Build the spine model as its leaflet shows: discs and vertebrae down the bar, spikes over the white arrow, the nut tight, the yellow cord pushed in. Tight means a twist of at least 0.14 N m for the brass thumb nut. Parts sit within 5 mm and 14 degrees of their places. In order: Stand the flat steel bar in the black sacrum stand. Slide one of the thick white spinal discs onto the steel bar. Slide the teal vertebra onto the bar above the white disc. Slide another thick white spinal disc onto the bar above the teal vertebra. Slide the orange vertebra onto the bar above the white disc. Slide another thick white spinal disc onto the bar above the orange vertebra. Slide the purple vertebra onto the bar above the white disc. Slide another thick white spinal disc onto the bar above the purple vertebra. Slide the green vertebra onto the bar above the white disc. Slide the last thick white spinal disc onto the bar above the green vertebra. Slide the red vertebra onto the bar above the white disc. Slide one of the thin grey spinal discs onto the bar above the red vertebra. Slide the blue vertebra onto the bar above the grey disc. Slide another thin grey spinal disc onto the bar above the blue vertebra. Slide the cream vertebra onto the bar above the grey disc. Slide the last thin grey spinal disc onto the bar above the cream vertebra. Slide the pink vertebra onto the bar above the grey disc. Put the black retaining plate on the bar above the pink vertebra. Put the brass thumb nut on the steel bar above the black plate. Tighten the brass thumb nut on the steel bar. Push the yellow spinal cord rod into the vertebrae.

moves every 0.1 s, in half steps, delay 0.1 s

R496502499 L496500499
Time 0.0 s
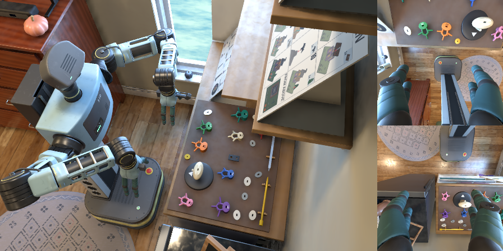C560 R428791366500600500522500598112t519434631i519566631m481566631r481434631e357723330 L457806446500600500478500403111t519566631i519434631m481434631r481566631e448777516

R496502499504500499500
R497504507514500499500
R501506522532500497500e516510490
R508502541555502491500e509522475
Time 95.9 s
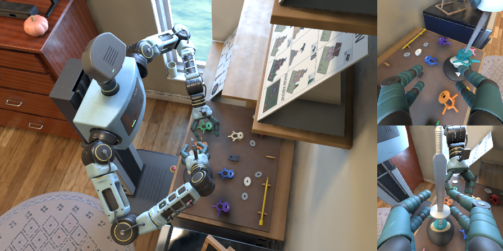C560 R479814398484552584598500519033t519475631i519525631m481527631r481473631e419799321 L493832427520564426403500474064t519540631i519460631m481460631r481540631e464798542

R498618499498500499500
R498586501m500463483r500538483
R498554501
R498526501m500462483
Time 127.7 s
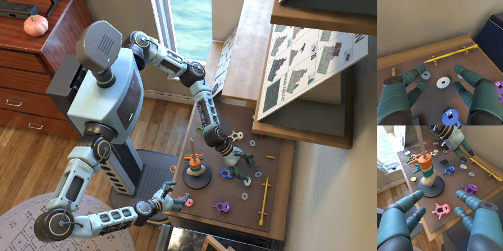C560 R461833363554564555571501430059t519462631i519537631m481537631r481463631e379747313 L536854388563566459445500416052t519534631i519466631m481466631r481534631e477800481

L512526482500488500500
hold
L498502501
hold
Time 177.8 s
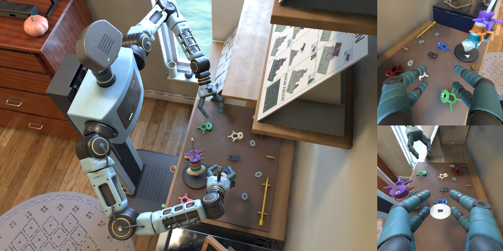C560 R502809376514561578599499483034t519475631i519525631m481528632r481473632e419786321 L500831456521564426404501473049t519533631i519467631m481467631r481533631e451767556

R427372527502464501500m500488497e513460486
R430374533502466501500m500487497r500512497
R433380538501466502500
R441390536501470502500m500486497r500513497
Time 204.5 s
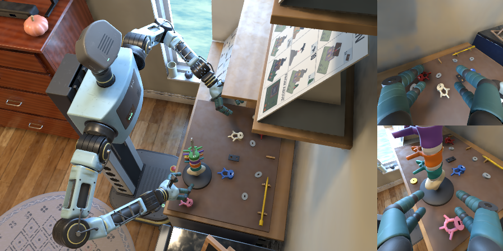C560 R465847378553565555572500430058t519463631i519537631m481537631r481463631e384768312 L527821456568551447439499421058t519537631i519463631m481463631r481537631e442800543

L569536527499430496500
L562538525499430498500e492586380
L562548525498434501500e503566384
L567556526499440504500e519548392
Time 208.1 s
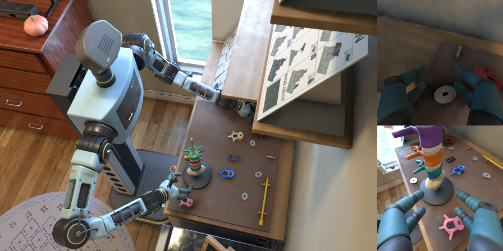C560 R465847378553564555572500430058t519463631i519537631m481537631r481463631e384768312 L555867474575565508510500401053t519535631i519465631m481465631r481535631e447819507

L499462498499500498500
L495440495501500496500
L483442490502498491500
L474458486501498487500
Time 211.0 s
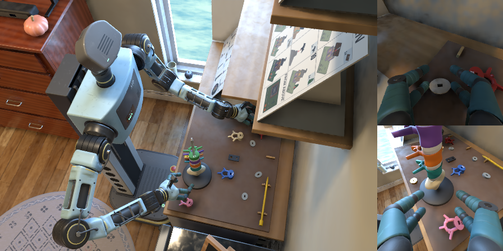C560 R465847378553564555572500430058t519463631i519537631m481537631r481463631e384768312 L551867472577560522527500404032t519524630i519475631m481472631r481528631e444822499

hold
hold
Lt500505502i500493502m500503500r500497500
L500498500m500504500r500496500
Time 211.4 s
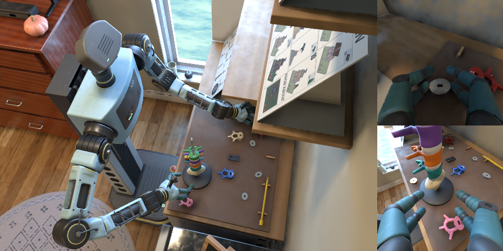C560 R465847378553564555572500430058t519463631i519537631m481537631r481463631e384768312 L551867472577560522527500404020t519520629i519483629m481472631r481528631e444822499

L500478500
L500454500m500506499r500495500
L494424491501506502500m500507499r500494500
L483412473499514504500r500493500e499498519
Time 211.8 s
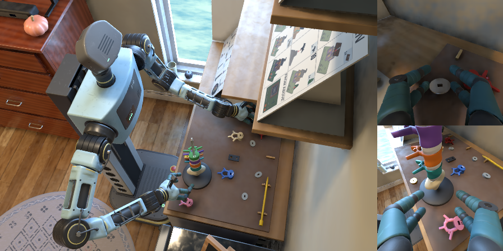C560 R465847378553564555572500430058t519463631i519537631m481537631r481463631e384768312 L551860471577560521526500403032t519525631i519476631m481472632r481528632e444822500

L466430441500532506500m500508499r500492499e494498526
L450460410500550508500m500508499e491498529
L435474393501562512500m500509499r500491498e489498530
L426472389499566513500e495496530
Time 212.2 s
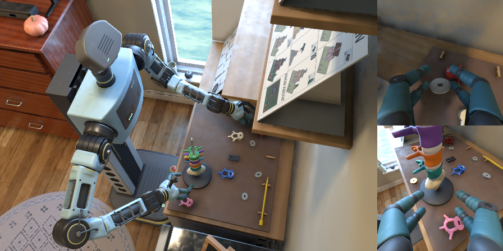C560 R465847378553564555572500430058t519463631i519537631m481537631r481463631e384768312 L544851457577564502501501400033t519525631i519475631m481472632r481528632e442822505

L418460397501566512500m500510498r500490498e501492537
L412446409501566510500r500490498
L409430422503566510500m500511497r500489497
L406420432503566510500m500512497
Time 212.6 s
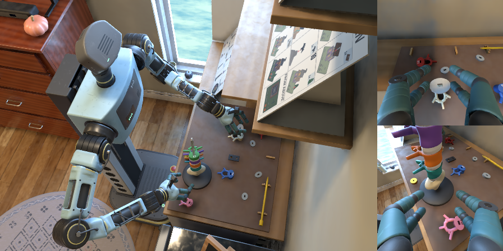C560 R465847378553564555572500430058t519463631i519537631m481537631r481463631e384768312 L528842439567569474462501407033t519525631i519475631m481472632r481528632e443820511

L406412440504564509500r500488497
L405406444504562507500m500512497e542480520
L408400448504562507500m500513497r500487497e551478507
L409396451502560508500r500486496e558478493
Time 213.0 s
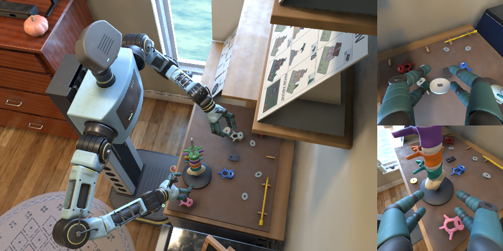C560 R465847378553564555572500430058t519463631i519537631m481537631r481463631e384768312 L512825428550573453431502428033t519525631i519475631m481473632r481528632e449817515

L414390454499556504500m500514496
L416386456494550502500
L421382457489544499500m500515496r500485496
L425380458487540497500
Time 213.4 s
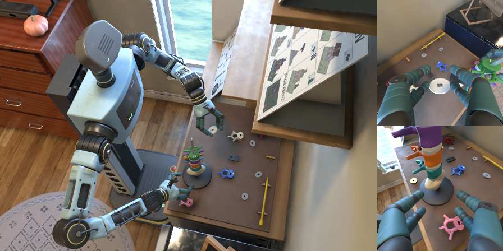C560 R465847378553564555572500430058t519463631i519537631m481537631r481463631e384768312 L496806420533572439412500453033t519525631i519475631m481473632r481527631e458814510

L430378460484538496500m500516496r500484496
L432376462484538494500m500516495
L437380465484536496500m500517495r500483495
L442388468484534496500e561454439
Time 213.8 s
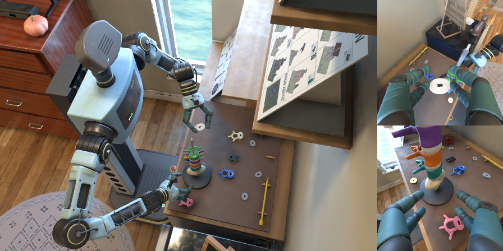C560 R465847378553564555572500430058t519463631i519537631m481537631r481463631e384768312 L484784412520565427404500474033t519525631i519475631m481473631r481527631e468810498

L454410475487528497500m500517495r500482495e557450465
L466436482491520498500m500518495e542458479
L481464492
Lm500519494r500481494
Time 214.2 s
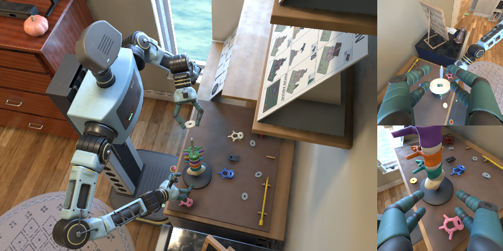C560 R465847378553564555572500430058t519463631i519537631m481537631r481463631e384768312 L477771408511561421401500487033t519525631i519475631m481473631r481527631e476803492

L498494501498502501500
Lm500520494r500480494
L499498502
Lr500479494
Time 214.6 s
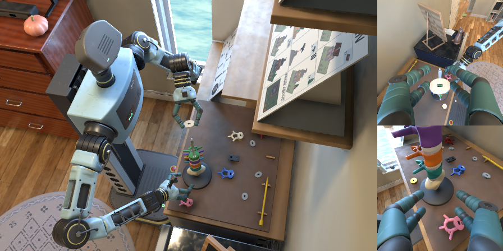C560 R465847378553564555572500430058t519463631i519537631m481537631r481463631e384768312 L477771408510560421401500488033t519525631i519475631m481473631r481527631e476802492

L498498501m500521494
L499500490
L502502475m500522493r500478493
L505506455
L508508444
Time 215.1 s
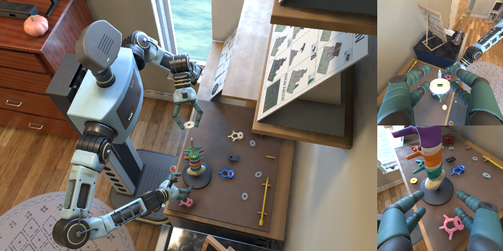C560 R465847378553564555572500430058t519463631i519537631m481537631r481463631e384768312 L478771405510560421401500488033t519525631i519475631m481473631r481527631e477802489

L507506449499502498500m500523493r500477493
L504504462
L501502481m500524492r500476492
hold
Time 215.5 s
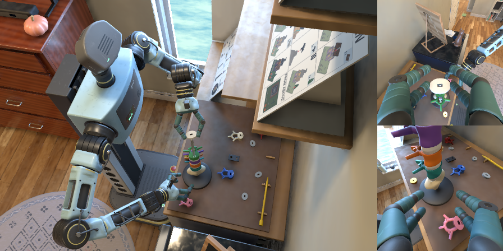C560 R465847378553564555572500430058t519463631i519537631m481537631r481463631e384768312 L479772396509561421401500489033t519525631i519475631m481473631r481527631e477800485

hold
Lm500525492r500475492
hold
Lm500526491r500474492
hold
L499500502r500474491
L499502502m500527491r500473491
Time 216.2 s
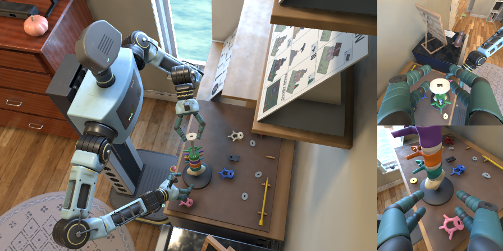C560 R465847378553564555572500430058t519463631i519537631m481537631r481463631e384768312 L479773395510560421401500488033t519525631i519475631m481473631r481527631e477800485

L499504502
L497506503m500528490
L497506503
Lr500472490
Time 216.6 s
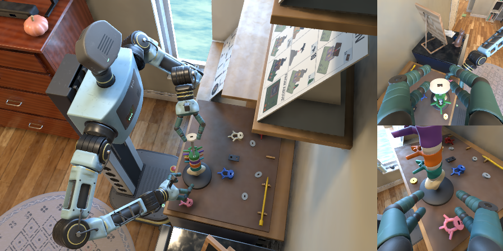C560 R465847378553564555572500430058t519463631i519537631m481537631r481463631e384768312 L479774395510560421401501488033t519525631i519475631m481473631r481527631e477801485

L499504502m500529490
L499504502m500529489
L499506502r500471489
Lm500530489
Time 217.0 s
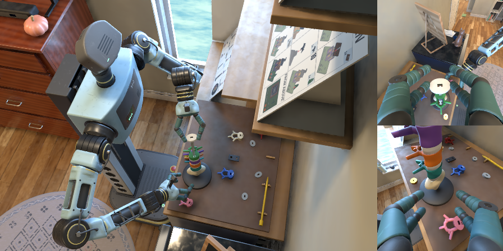C560 R465847378553564555572500430058t519463631i519537631m481537631r481463631e384768312 L479775395510560421401500488033t519525631i519475631m481473631r481527631e476802486

L499504502
L499506502r500470489
L499510502m500531488
L497512503
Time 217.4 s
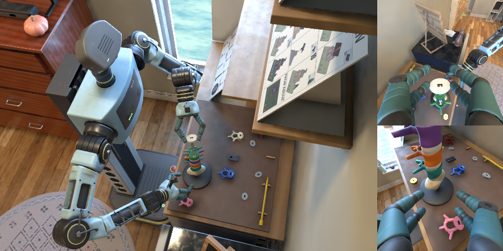C560 R465847378553564555572500430058t519463631i519537631m481537631r481463631e384768312 L479776395509560421401500488033t519525631i519475631m481473631r481527631e476802487

L497512503r500469488
L499512504m500532488
L499512504m500532487
L499512502r500468488
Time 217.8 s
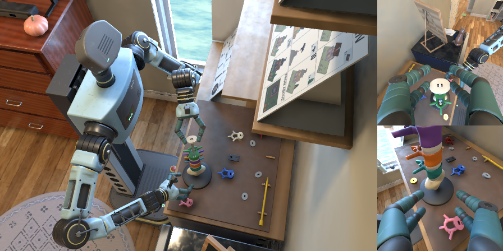C560 R465847378553564555572500430058t519463631i519537631m481537631r481463631e384768312 L479778395509560421401500488033t519525631i519475631m481473631r481527631e475804488

L499510502m500533487r500468487
L499508502
Lr500467487
L497502503m500533486
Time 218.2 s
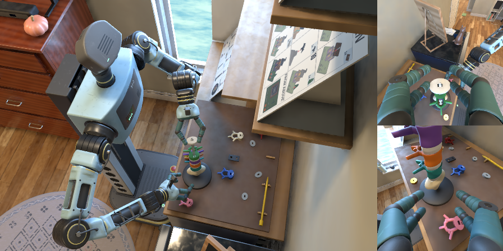C560 R465847378553564555572500430058t519463631i519537631m481537631r481463631e384768312 L479780395510560421401500488033t519525631i519475631m481473631r481527631e474805489

Lm500534486
Lr500467486
Lr500466486
Lm500535485
hold
Lr500465485
hold
L499498504m500536485
Lm500536484
Lr500464484
hold
Lm500537484
Lr500463484
L497508503m500537483
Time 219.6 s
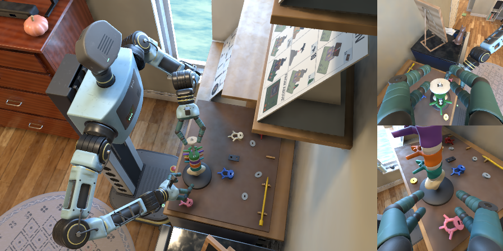C560 R465847378553564555572500430058t519463631i519537631m481537631r481463631e384768312 L479780395510560421401500488033t519525631i519475631m481473631r481527631e474805489

L497520503r500463483
L497540503498500501500m500538483
L499562504r500462483
L499582504498500501500m500538482
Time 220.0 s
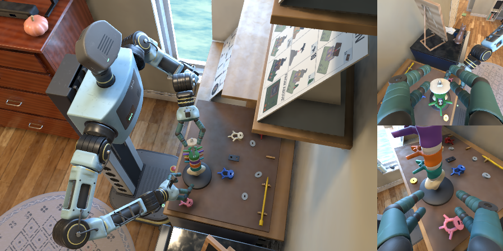C560 R465847378553564555572500430058t519463631i519537631m481537631r481463631e384768312 L479786395509560420401500489033t519525631i519475631m481474631r481527631e470808493

L497594505r500462482
L497596503498500501500m500539482r500461482
L497588503
L497568503
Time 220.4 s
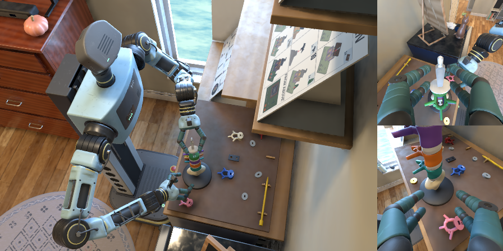C560 R465847378553564555572500430058t519463631i519537631m481537631r481463631e384768312 L479803395509559420401500489033t519525631i519475631m481474631r481527631e461814502

L497544503
L499522502
L499508502
hold
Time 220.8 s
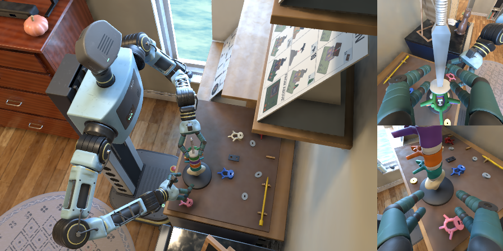C560 R465847378553564555572500430058t519463631i519537631m481537631r481463631e384768312 L479809395509559420401500489033t519525631i519475631m481474631r481527631e459815504

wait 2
Lt500512500i500488501m500528488r500471488
Lt500513500m500526489r500473489
Li500489500m500525489r500475489
Lm500523490r500477490
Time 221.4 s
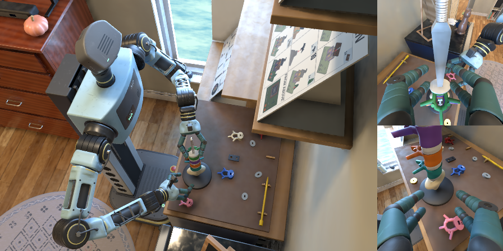C560 R465847378553564555572500430058t519463631i519537631m481537631r481463631e384768312 L479809396509559420401500488052t519535631i519467632m481473631r481527631e459815504

Lt500501500m500522491r500479491
Lm500520493r500481493
Lm500518494r500482494
Lm500516495r500484495
Lm500514495r500486495
Lm500513496r500488496
Lm500511497r500489497
Lm500509498r500491498
Lm500508499r500493499
Lm500506499r500495499
Lm500504499r500496500
Lm500503500r500498500
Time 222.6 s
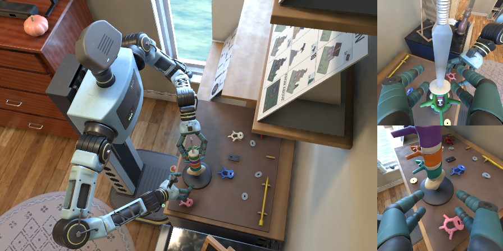C560 R465847378553564555572500430058t519463631i519537631m481537631r481463631e384768312 L479809395509559420401500488058t519537631i519463631m481472630r481528630e459815504

Lm500501500r500499500
Lm500499500r500501500
Lm500498501r500502501
Lm500496501r500504501
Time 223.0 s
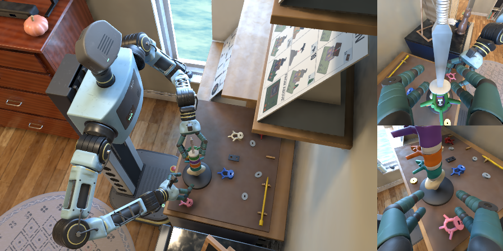C560 R465847378553564555572500430058t519463631i519537631m481537631r481463631e384768312 L479809396509559420401500488058t519537631i519463631m481471630r481529630e459815504

Lm500495501r500505501
Lm500494500r500506500
Lm500495500r500505500
Lm500496500
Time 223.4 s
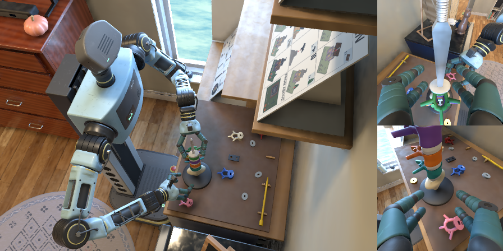C560 R465847378553564555572500430058t519463631i519537631m481537631r481463631e384768312 L479809396509559420401500488058t519537631i519463631m481466631r481534631e459815504

L497494513499506498500r500502500
L496484532499516498500
L497470559500528500500
L497458585500540500500
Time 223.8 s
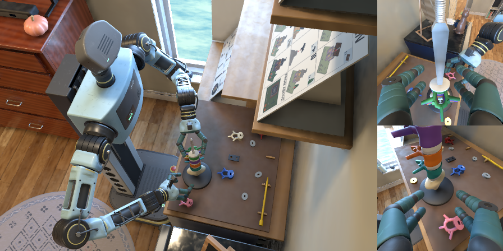C560 R465847378553564555572500430058t519463631i519537631m481537631r481463631e384768312 L478807399505559419400500494058t519537631i519463631m481463631r481537631e460813509

L515458597496526499500
L543472592489492499500
L569498581485458500500
L585524573485440500500
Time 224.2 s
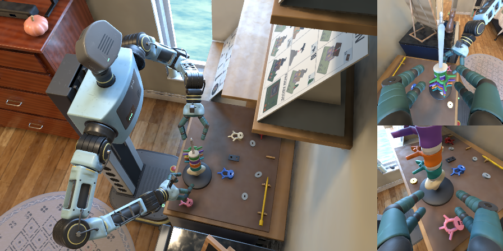C560 R465847378553564555572500430058t519463631i519537631m481537631r481463631e384768312 L483801414499556417400501501058t519537631i519463631m481463631r481537631e457808524

L588546562490436503500
L582562551500436506500
L574576539507436513500
L568582530515436519500
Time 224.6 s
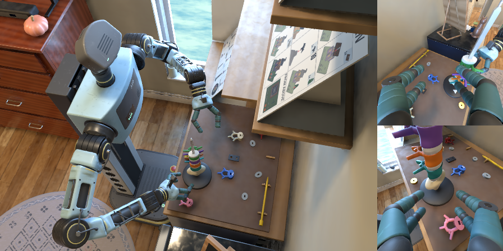C560 R465847378553564555572500430058t519463631i519537631m481537631r481463631e384768312 L498810425529553420407497465058t519537631i519463631m481463631r481537631e446811529

L564590525518436522500
L563598521519436526500
L565604518519438526500
L565606518519438526500
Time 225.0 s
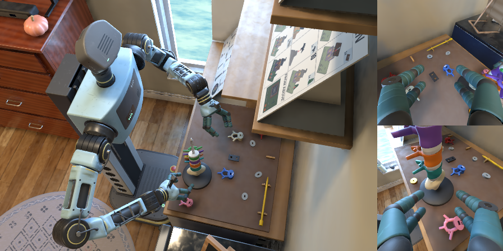C560 R465847378553564555572500430058t519463631i519537631m481537631r481463631e384768312 L511826429547566441427490432058t519537631i519463631m481463631r481537631e443817518

L565600518521438526500e512524418
L563590521521436526500e522516416
L566576524521436524500
L567566528518436520500
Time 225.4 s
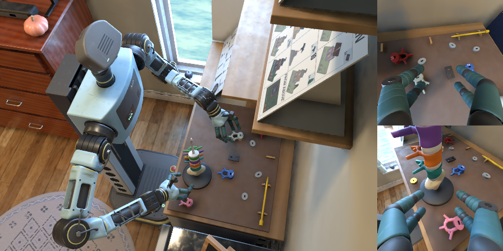C560 R465847378553564555572500430058t519463631i519537631m481537631r481463631e384768312 L523844433552579468459491409058t519537631i519463631m481463631r481537631e446821504

L573556533515434511500
L580548539512432499500
L588534543510432491500
L591520547509432485500e549476442
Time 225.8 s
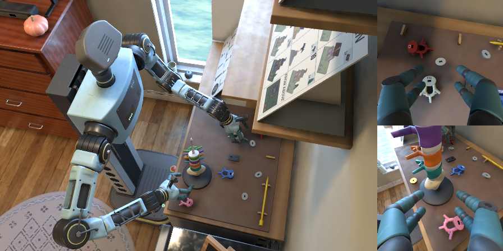C560 R465847378553564555572500430058t519463631i519537631m481537631r481463631e384768312 L537855439554584497498497400058t519537631i519463631m481463631r481537631e452819491

L589506549508434483500
L584498546508438483500
L572492539507448486500
L553490530505460488500
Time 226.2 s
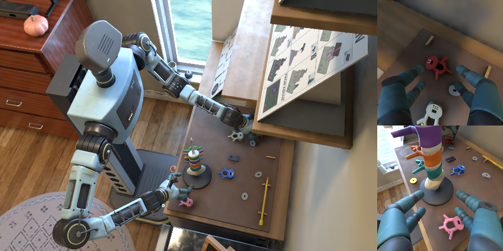C560 R465847378553564555572500430058t519463631i519537631m481537631r481463631e384768312 L553856448557579523537500407058t519537631i519463631m481463631r481537631e462813481

L534492518502474493500
L515494511
hold
hold
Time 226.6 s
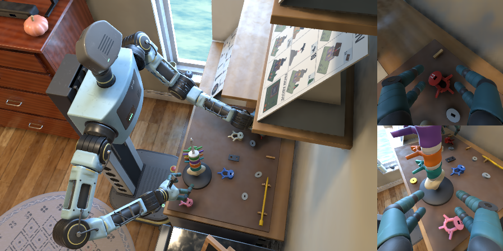C560 R465847378553564555572500430058t519463631i519537631m481537631r481463631e384768312 L559855451555577532550500414058t519537631i519463631m481463631r481537631e466810478

hold
hold
L501524502t500498500i500503500m500503500r500497500
L501546502t500494499i500509499m500509499r500491499
L499556502t500498500i500503500m500503500r500497500
